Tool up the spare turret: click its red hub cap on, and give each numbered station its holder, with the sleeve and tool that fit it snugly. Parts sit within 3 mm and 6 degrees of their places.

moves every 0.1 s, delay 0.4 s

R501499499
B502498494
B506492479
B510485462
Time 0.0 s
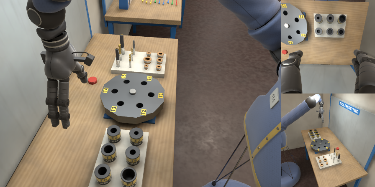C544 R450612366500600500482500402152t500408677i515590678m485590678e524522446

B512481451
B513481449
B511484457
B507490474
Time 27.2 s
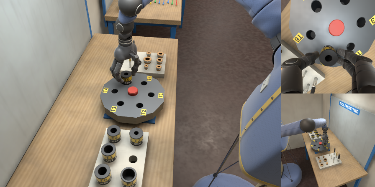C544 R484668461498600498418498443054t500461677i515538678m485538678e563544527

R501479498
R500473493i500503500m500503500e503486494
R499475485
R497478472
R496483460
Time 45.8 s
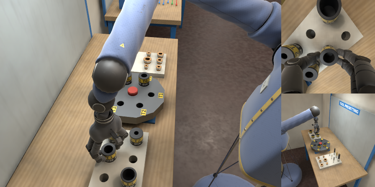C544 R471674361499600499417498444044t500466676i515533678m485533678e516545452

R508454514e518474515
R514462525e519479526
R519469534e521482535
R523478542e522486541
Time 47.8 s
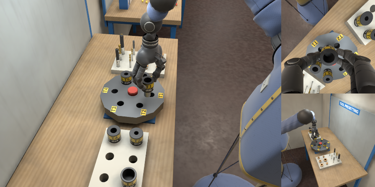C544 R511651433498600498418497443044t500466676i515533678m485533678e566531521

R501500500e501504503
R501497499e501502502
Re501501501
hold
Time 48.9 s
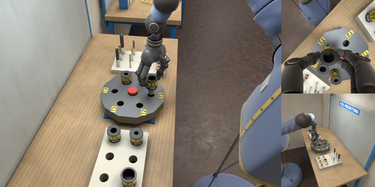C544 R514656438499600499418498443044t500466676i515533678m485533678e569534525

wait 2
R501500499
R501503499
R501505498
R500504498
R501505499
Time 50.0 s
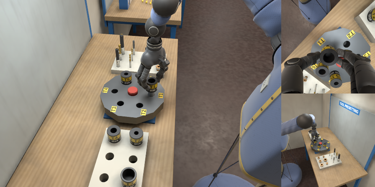C544 R513659438499600499418498443044t500466676i515533678m485533678e567536525

R501510498e497510503
R501507499e498508502
R500502499e499505502
Re500503502
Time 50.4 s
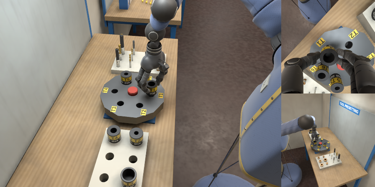C544 R513665438499600499418498444044t500466676i515533678m485533678e565539525

hold
hold
R500500499500500500500t500513497i500490498m500490498
Rt500501500i500499500m500500501
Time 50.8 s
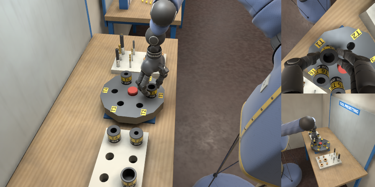C544 R513668438498600499418498443044t500466676i515533678m485532678e563541525

Rt500499500i500502500m500502500
Rt500498500i500503500m500503500
Rt500497500i500504500m500504500
R501499498t500497500m500503500
hold
Rm500502500
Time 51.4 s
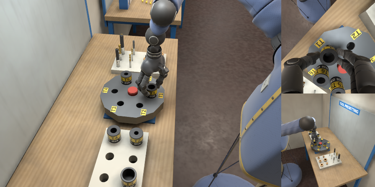C544 R513668438498600499418498443048t500464677i515535678m485534679e563541525

hold
hold
R501489499t500496500i500503500m500503500
R501480498
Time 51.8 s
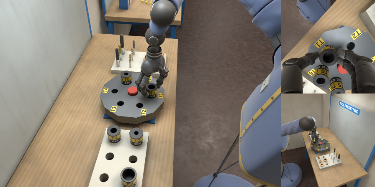C544 R513668437498600499418498443055t500461677i515538678m485538679e563541525

R499475493t500497500e507486496
R497476487e501485490
R494481475e490487482
R490487463e478491475
R488492454e470494468
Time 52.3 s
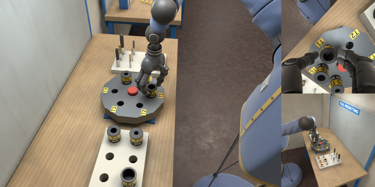C544 R513663437498600499418497443060t500458677i515540678m485540678e565537525

R487495449e467496464
R487498447e466498462
R487500448e467500461
R487502448e469503461
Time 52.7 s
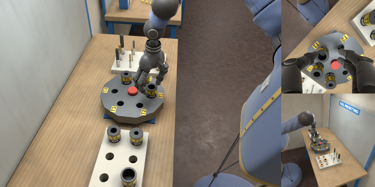C544 R509656423498600499418498443061t500457677i515541678m485541678e557532513

R487504448e470505460
R487506450e471507461
R488507453e473508463
R491512461e477511470
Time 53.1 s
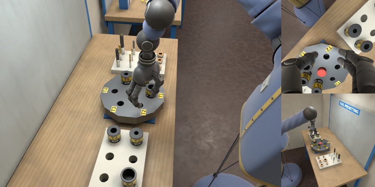C544 R504656405498600499418498443061t500457677i515541678m485541678e543531495

R493515471e482513477
R496515483e487513487
R499513492e492511496
R501508497
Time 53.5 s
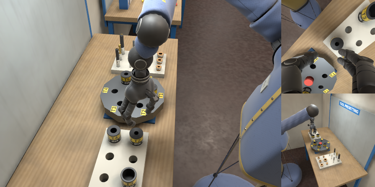C544 R498659385499600499418499443061t500457677i515541678m485541678e531533478

R501503499
hold
hold
R500503498
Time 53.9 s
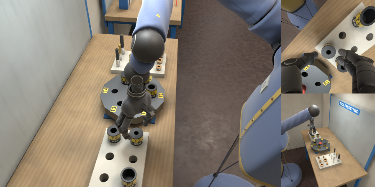C544 R497666379498600499417498444061t500457677i515541678m485541678e527537474

R500506498
R500510499
R501511499
R501512499
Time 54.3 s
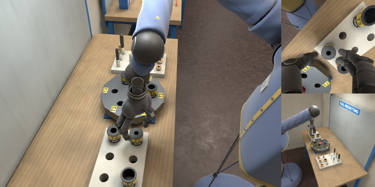C544 R496666379498600499418498443061t500457677i515541678m485541678e527538474

R501512499t500504500i500496500m500495500
R501509499t500505500i500495500m500494500
R501505499t500505500i500495500
Rt500505500i500495500m500494500
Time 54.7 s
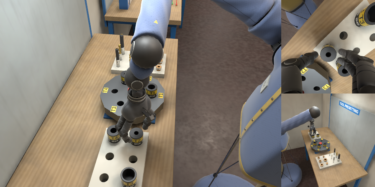C544 R496671379498600499418498443061t500457677i515541678m485541678e525541474

R501500498t500505500i500494500m500494500
Rt500505500m500499500
Rt500504499i500497499m500496499
Rt500514496i500490497m500489497
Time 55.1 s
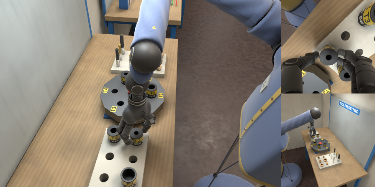C544 R496674379498600499418498443051t500462677i515536678m485535679e524543474

Rt500522493i500483495m500481495
Rt500524492i500481495m500480494
Rt500525492i500481495m500479494
hold
Rm500480494
R500497499
R500490499e504493502
R501480499e507488503
R501468499e511481504
R501458500e514478506
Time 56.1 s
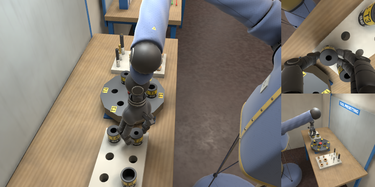C544 R496674378498600499417498444044t500466676i515533678m485532678e524543474

R501460508500501500500e517480513
R501468518500502500500e518485518
R502476531500503500500e521489529
R503479541500505500500e525491536
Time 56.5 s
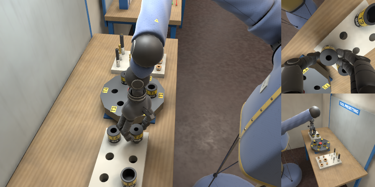C544 R497664379498600499418498443044t500466676i515533678m485532678e528536475

R505484548500506500500e528495541
R505487548500507500500e528498540
R504490546501507499500e526500537
R504492543501506499500e524501533
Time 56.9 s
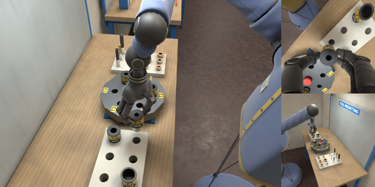C544 R497654391498600499415497447044t500466676i515533678m485532678e537531487

R504496536501505500500e521503528
R503499528e516504522
R502504517500502500500e508506513
R501505507e502506507
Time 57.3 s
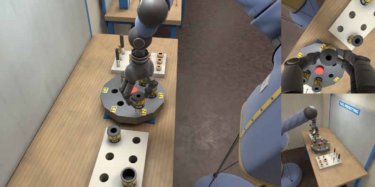C544 R499652411498600499410498456044t500466676i515533678m485532678e548531503

R501503501e500504502
R501500500501500500500e499503501
Re500501501
hold
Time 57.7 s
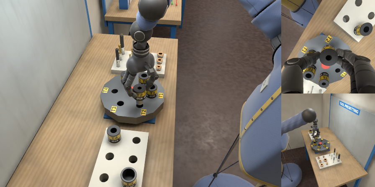C544 R500654420498600498409498459044t500466676i515533678m485532678e553533509

hold
R501499499
R500503499
R500505499
R500504498
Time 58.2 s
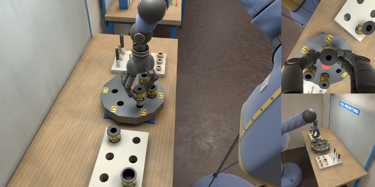C544 R500655420498600499409498459044t500466676i515533678m485532678e552533509

R501504498
R501505499e498507503
R501508499e498507503
R501510499e497508502
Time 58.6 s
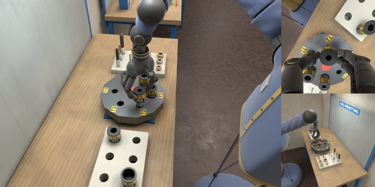C544 R500658420498600499409498459044t500466676i515533678m485532678e551535509

R501510498e496509502
R501509498e496509503
R501506499e497507503
R501503499e499505503
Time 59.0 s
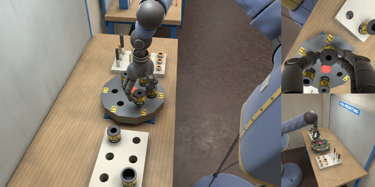C544 R500663420498600499409498459044t500466676i515533678m485532678e549538509

Re500503502
Re501501502
hold
hold
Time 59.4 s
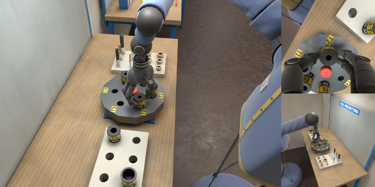C544 R500668420498600499409498459044t500466676i515533678m485532678e547541510

R500500499t500519494i500486496m500485496
Rt500506499i500495499m500495499
Rt500499500i500501500m500501500
Rt500498500i500502500m500502500
Rt500497500i500503500m500503500
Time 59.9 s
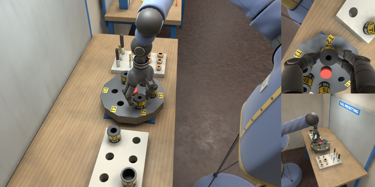C544 R500668420498600499409498459044t500466676i515533678m485532678e547541510

Rt500497500i500504500m500504500
hold
Rm500503500
hold
Rm500501500
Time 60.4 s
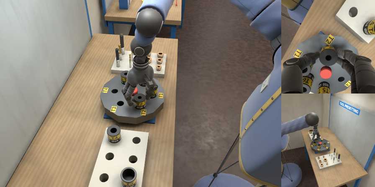C544 R500668420498600499409498459051t500462677i515536678m485535678e547541510

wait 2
R501488498t500496500i500503500m500503500e506493502
R500477497e509487501
R497473492t500497500e507484497
R492477486500500500500
R484484473
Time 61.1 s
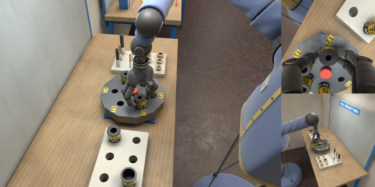C544 R500668420498600499409498459055t500461677i515538678m485538678e548540509

R477492462e476498468
R472499455e470501460
R470503452e468505457
R471506452e469509457
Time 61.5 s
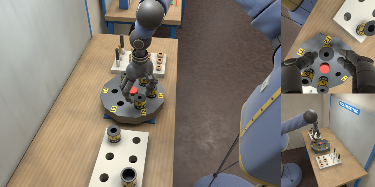C544 R496658415498600499409497459061t500457676i515541678m485541678e547535504

R472508454e471510458
R476510460e476511464
R480511468
R488512479
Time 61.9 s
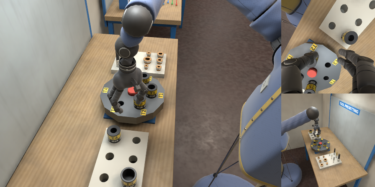C544 R485658398499600499409499459061t500457676i515541678m485541678e534536485

R494511489
R499508496
R500503498
R500500499
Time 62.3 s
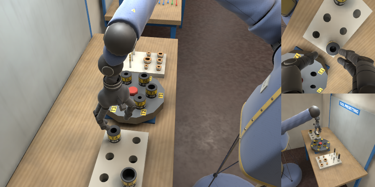C544 R475663383499600499409499459061t500457676i515541678m485541678e525540472

hold
hold
hold
R501502499
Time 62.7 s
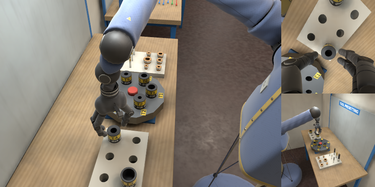C544 R474666382498600499409498459061t500457676i515541678m485541678e524542472

R502505499
R502509498
R501511498
R500513499
R500512499t500504500i500496500m500496500e496507499
R501508499t500505500i500495500m500495500
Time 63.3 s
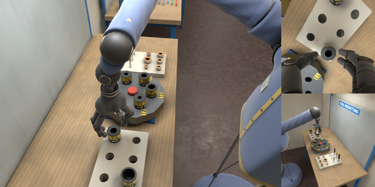C544 R474668382498600499409498459061t500457676i515541678m485541678e523543472

R501504499t500505500i500495500m500495500
Rt500505500i500495500m500495500
Rt500505500i500495500m500495500
Rt500505500i500495500m500495500
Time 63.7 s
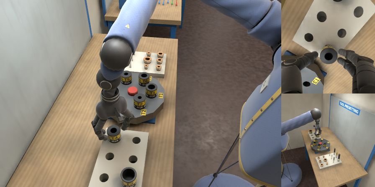C544 R474673382498600499409498459058t500459677i515539678m485540678e522546471

Rt500501500i500501500m500499500
Rt500508498i500493498m500493498
Rt500518494i500486496m500486496
Rt500525491i500480494m500480494
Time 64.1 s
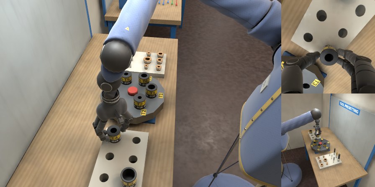C544 R474674382498600499409498459047t500465677i515535678m485534679e522546471

R501499498i500481495
Ri500481495m500480495
hold
R501497498
R501488498
R500477499
R500466500
R501459503e512478503
R500462513e515480510
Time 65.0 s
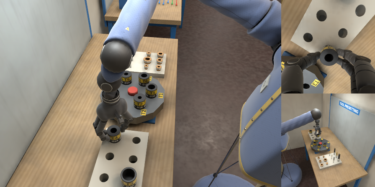C544 R474674382498600499409498459044t500467676i515533678m485533678e522546471

R499470525e516485519
R497479540e518491528
R496483550e521492534
R497487555e523495536
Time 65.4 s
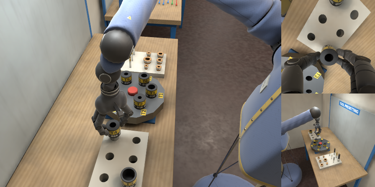C544 R474661383498600499409497459043t500467676i515533678m485533678e527537474

R497488555e523496535
R496489555e523498533
R496491554e522499531
R497493554e521501529
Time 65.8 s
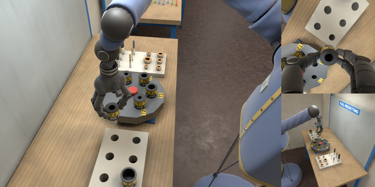C544 R473654401498600499409498459043t500467676i515533678m485533678e536534488

R497494551e520501526
R497496544e516503521
R498498534e512504516
R499503521e505505510
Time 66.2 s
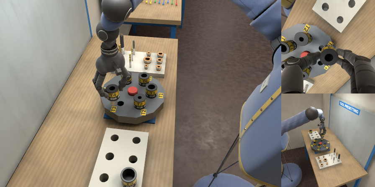C544 R471652424498600498409498459043t500467676i515533678m485533678e546533502

R500505510e500506505
R500503502e497505501
R500500500e498504500
Re499502500
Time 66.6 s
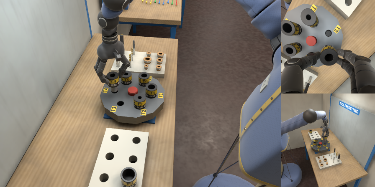C544 R470652442498600498409498459043t500467676i515533678m485533678e552535510

hold
hold
R502500499
R502503498500500501500
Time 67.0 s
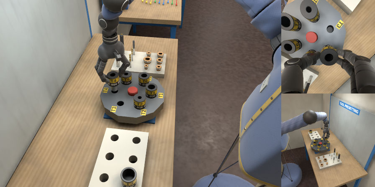C544 R470655444498600499409498459043t500467676i515533678m485533678e552536511

R501505499
R500504499
R501505499
R501506498
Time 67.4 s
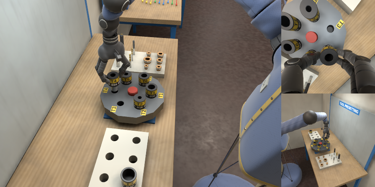C544 R470657444498600499409497459043t500467676i515533678m485533678e552537511

R501508498e495506499
R501509499e495507499
R501509498e495508500
R501509498e495509501
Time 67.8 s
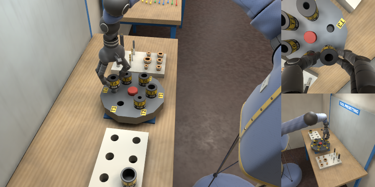C544 R470661444497600499409497459043t500467676i515533678m485533678e550539512

R501506499e496508501
R501503499e497506500
R501499499e498503499
Re499502500
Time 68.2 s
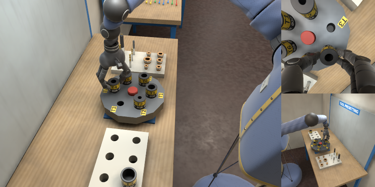C544 R470666444497600499409497459043t500467676i515533678m485533678e549542512

hold
hold
R501500499t500512497i500490498m500490497
Rt500500501i500499500m500499500
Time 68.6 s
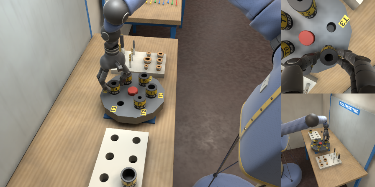C544 R470668444497600499409497459043t500467676i515533678m485533678e548543512

R501499499t500498500i500501500m500501500
Rt500497500i500503500m500502500
Rt500497500i500503500m500503500
Rt500497500i500503500m500503500
hold
Ri500501500m500502500
